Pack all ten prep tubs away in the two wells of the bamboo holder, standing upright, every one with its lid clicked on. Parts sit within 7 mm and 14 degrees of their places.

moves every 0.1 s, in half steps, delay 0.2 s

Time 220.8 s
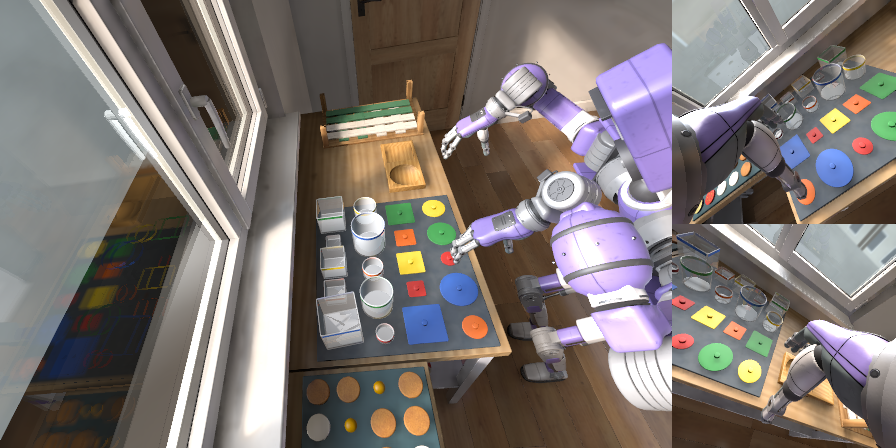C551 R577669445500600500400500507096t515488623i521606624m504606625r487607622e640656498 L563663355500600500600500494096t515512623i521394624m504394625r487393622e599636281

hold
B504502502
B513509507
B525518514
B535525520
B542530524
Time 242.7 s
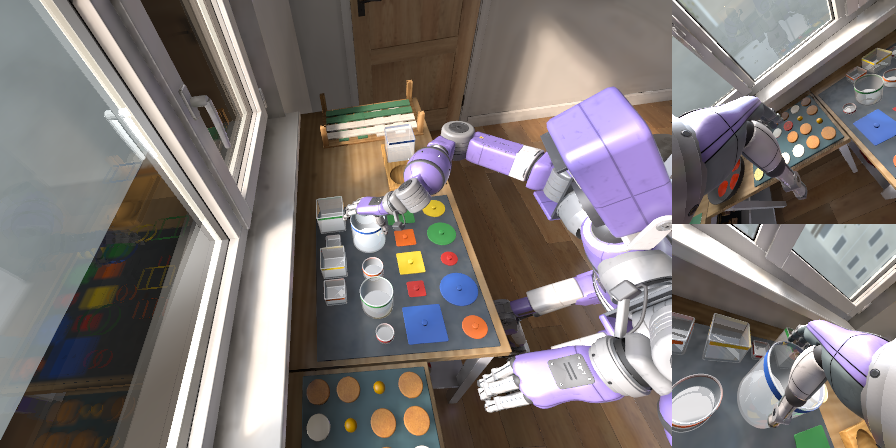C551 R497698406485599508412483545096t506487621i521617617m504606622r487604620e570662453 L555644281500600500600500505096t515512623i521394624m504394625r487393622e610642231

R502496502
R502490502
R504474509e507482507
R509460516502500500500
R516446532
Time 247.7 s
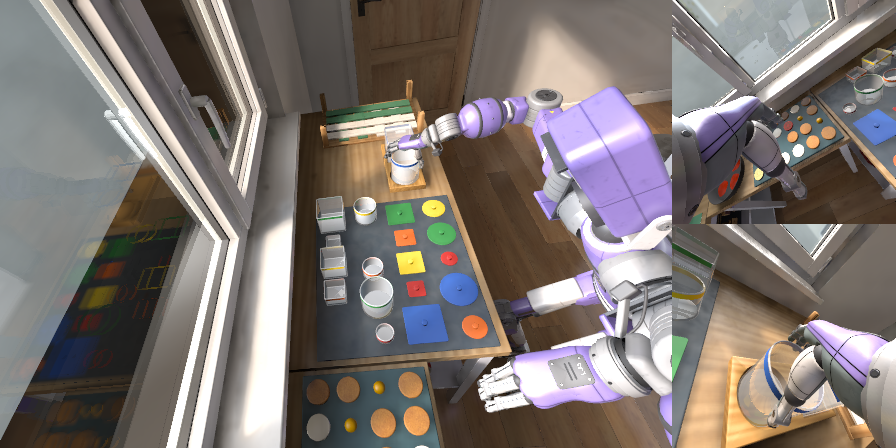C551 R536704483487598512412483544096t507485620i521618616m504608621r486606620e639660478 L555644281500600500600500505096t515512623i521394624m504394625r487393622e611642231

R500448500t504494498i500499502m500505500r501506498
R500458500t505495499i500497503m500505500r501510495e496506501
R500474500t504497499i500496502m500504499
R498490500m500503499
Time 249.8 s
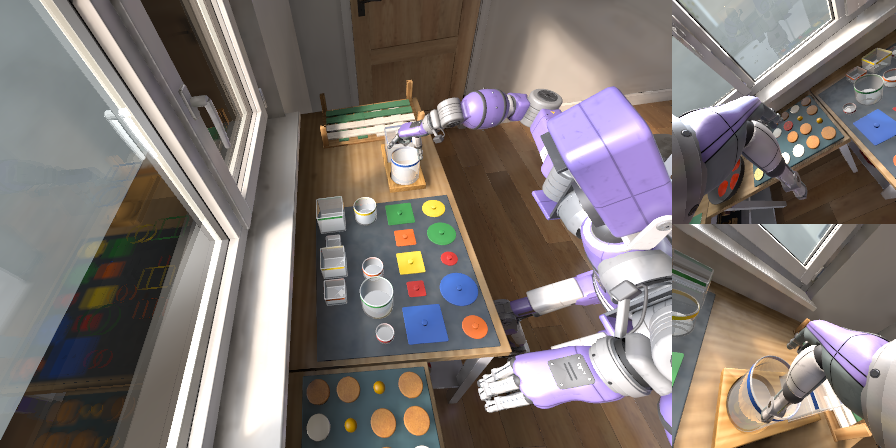C551 R536692483487598512412483544072t515488623i515606624m506544575r490540567e638660478 L555644281500600500600500505096t515512623i521394624m504394625r487393622e611642231

R500508480498506500500t500512492i500488495
R500512465498512500500t501513484i500487487
R499516451496516499500t501510485i501487483
R501520439496518497500t500510490i501489488
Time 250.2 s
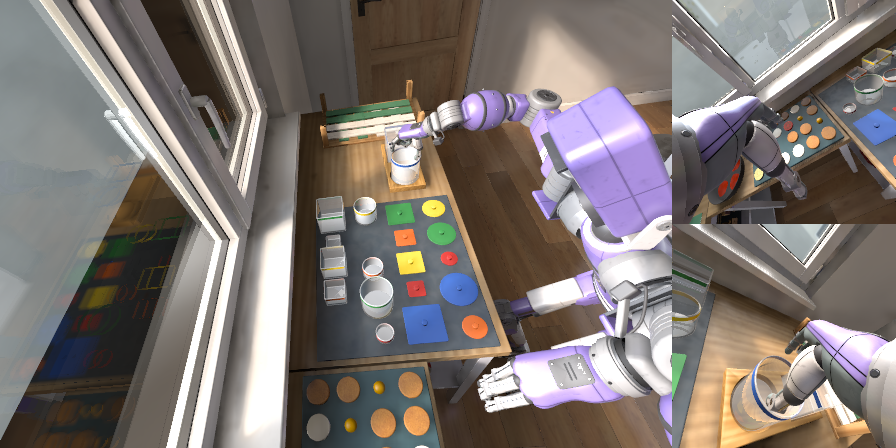C551 R536693479488599512413483547043t516508619i515588622m506544575r490540566e637660478 L555644281500600500600500505096t515512623i521394624m504394625r487393622e611642231

R505522432496520497500t500511496i501489495
R506522424496522499500t501511499i501490499
R509522420496522499500t500504500i500499499
R514524417496524497500t500500499i500498498m500500498r500500499
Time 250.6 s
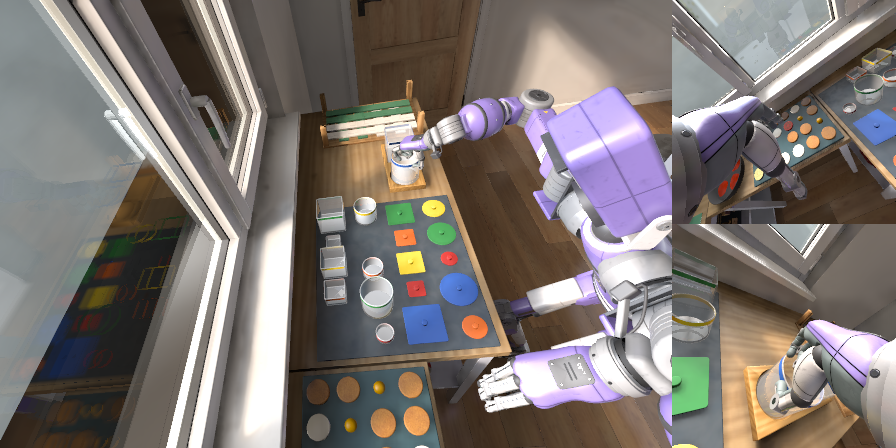C551 R537697468490599511420485558024t516520607i516574608m506544575r490540566e631660479 L555644281500600500600500505096t515512623i521394624m504394625r487393622e611642231

R516524417496524497500t500497500i501495500m500500499r500499500
R519524410494522497500t501501500i501496501r500499500
R521524408494522497500t500503500i500497501m500500501r500500501
R522522415496520497500t501504500r500501500e409502477
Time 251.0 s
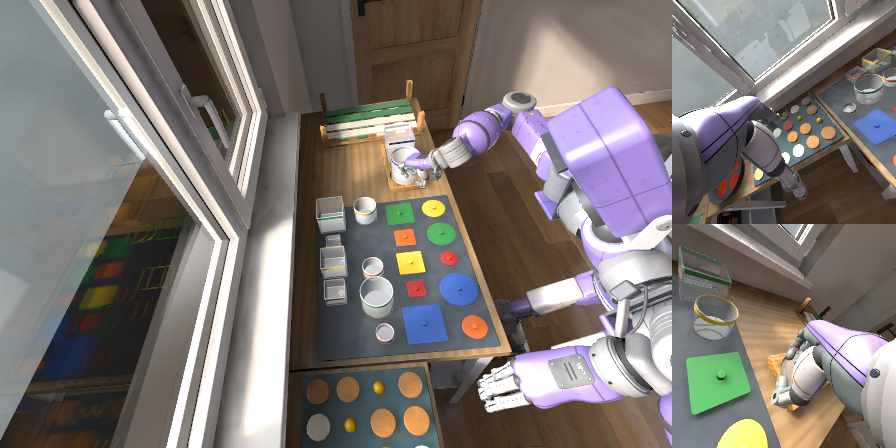C551 R540702451492599510430487571017t517524606i517569607m506544573r490540566e618660478 L555644281500600500600500505096t515512623i521394624m504394625r487393622e611642231

R523518421496518499500t500501500e416504472
R522514429496516499500t500503499i501495498m500500499r500500498e421496467
R525520421494516497500t500501500i500499500m500500501r500499500e412464459
R529522410494520497500t500502499i500498499m500501500r500499500e394434437
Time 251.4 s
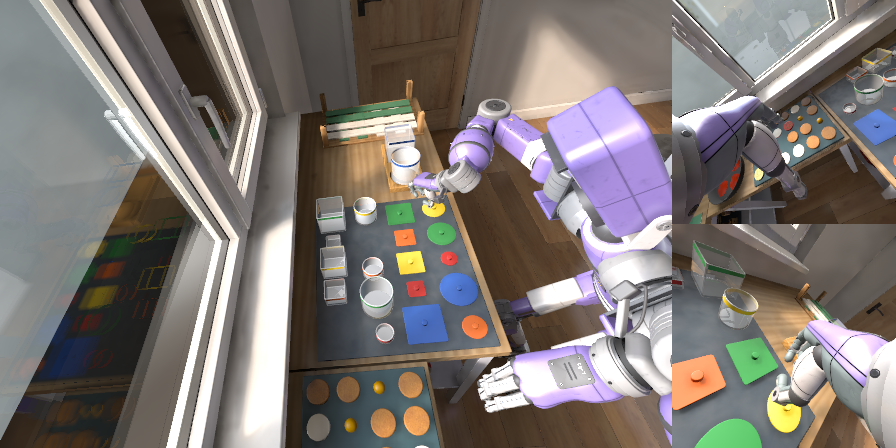C551 R545706431494600508443490581012t517527606i517566608m506543574r490541566e596662472 L555644281500600500600500505096t515512623i521394624m504394625r487393622e611642231

R535520403496522497500t500500501i499502501m500500501r500500501e386432415 Le500502500
R538522395496522497500i500501501e386438393
R540524396496522497500e395442376
R541526402494522497500e415444368
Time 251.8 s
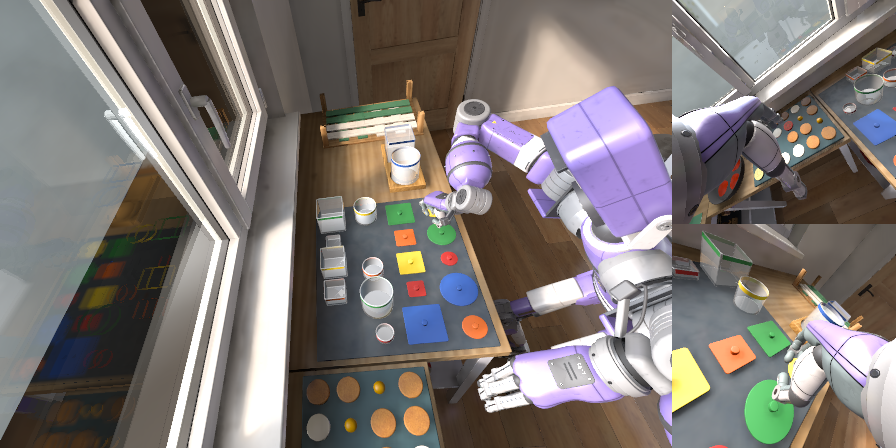C551 R552711412496600506454493589010t517529606i518565607m506544574r490540566e573649455 L555644280500600500600500505096t515512623i521394624m504394625r487393622e611642231

R534524417494518497500e441456383
R526522440496512497500e463466414
R516516460496508497500e480476443
R510512479e492484468
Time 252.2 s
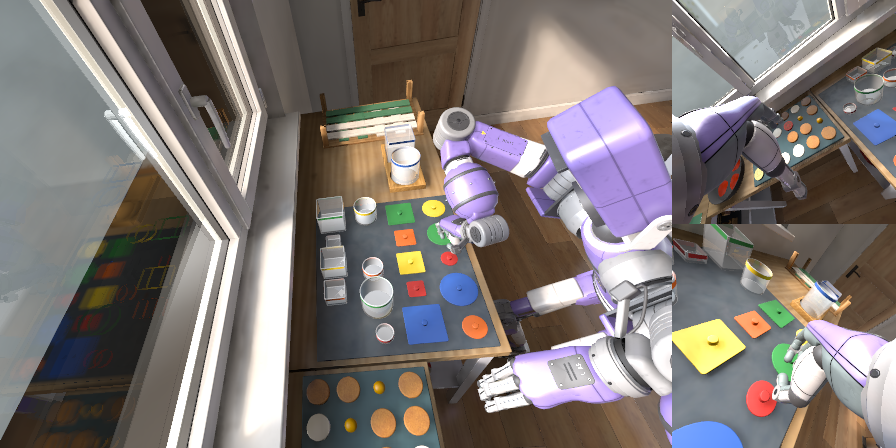C551 R559716395498600505466495594011t517529607i518565608m506543575r490540566e561641435 L555644280500600500600500505096t515512623i521394624m504394625r487393622e611642231

Re499490486
R500502498
hold
hold
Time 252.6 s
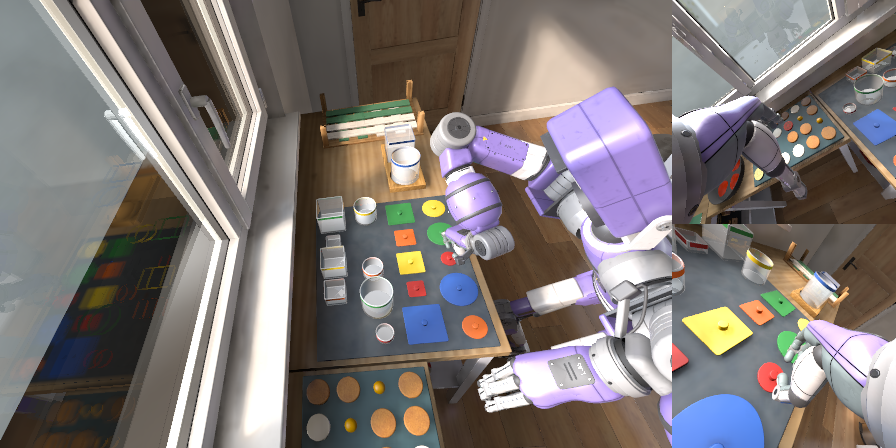C551 R561718389499600504469496595011t517529607i518565608m506543575r490540566e558637426 L555644281500600500600500505096t515512623i521394624m504394625r487393622e611642231

hold
R500510500
R500520500
R498528500
R498530500
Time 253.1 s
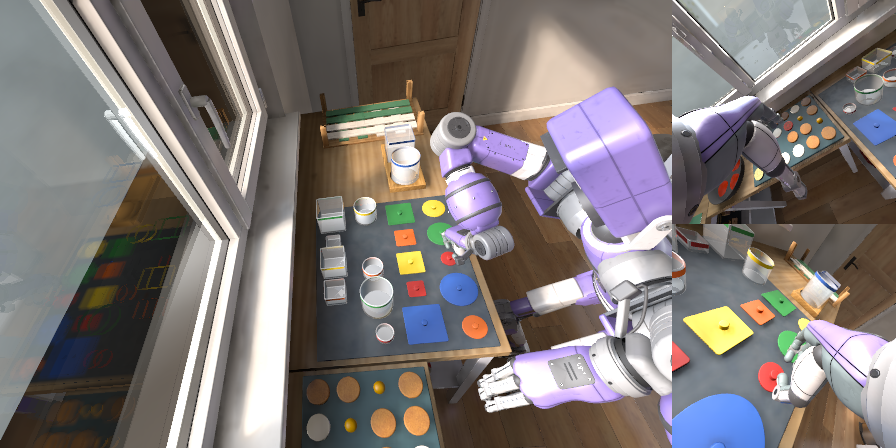C551 R561719389499600503469496595011t517529607i518565608m506543575r490540566e557638426 L555644281500600500600500505096t515512623i521394624m504394625r487393622e611642231

R500528500
R500522500
R500518500
R498512500
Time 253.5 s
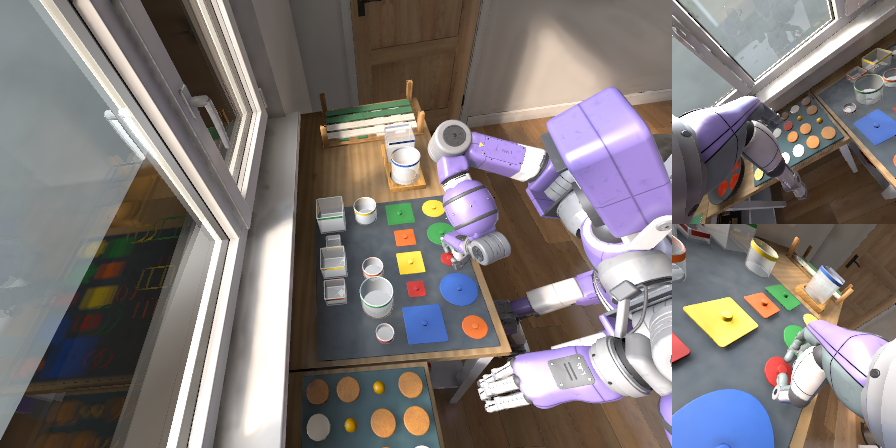C551 R561725389499600503469496595011t517529607i518565608m506543575r490540566e556642424 L555644281500600500600500505096t515512623i521394624m504394625r487393622e611642231

hold
R500508500
hold
Rt501499501
Rt501502501i500497500
Rt500504501i500495500
Rt501504501
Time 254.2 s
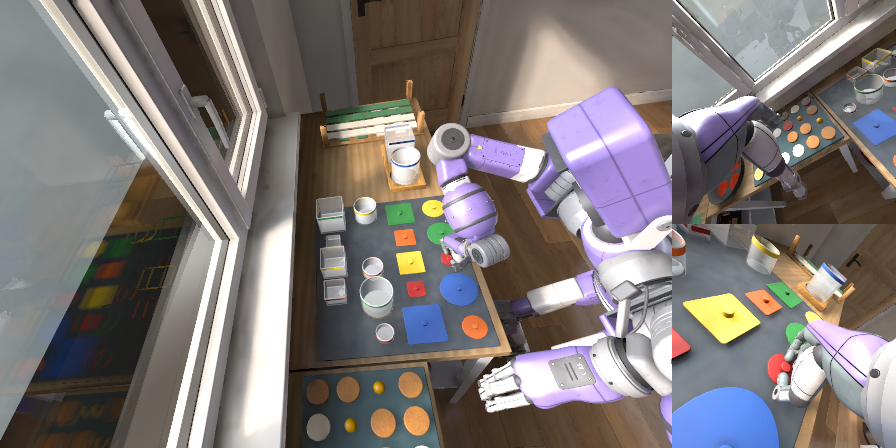C551 R561726389499600503469496595010t517529606i518565608m506543575r490540566e556643424 L555644281500600500600500505096t515512623i521394624m504394625r487393622e611642231

Ri501496501
Rt501502501i500501501
Rt500497501i500500501
Rt500499500i500498499m500500499r500500499
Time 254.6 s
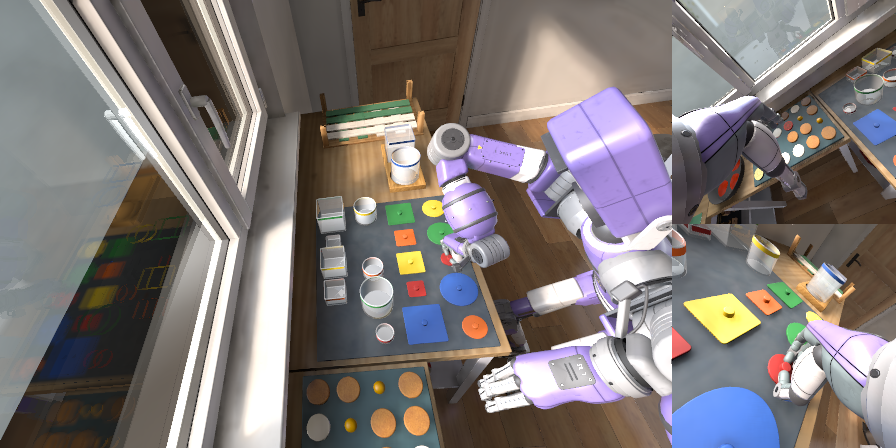C551 R561726389498600503469496595004t517533606i518561607m506543574r490540566e556643424 L555644281500600500600500505096t515512623i521394624m504394625r487393622e611642231

Rt500501499i500496498m500500497r500500497
Rt501503499i501495498
Rm500500497r500500497
R500502498t501504500i501495499m500500497r500500497
R495496495500496500500m500500497
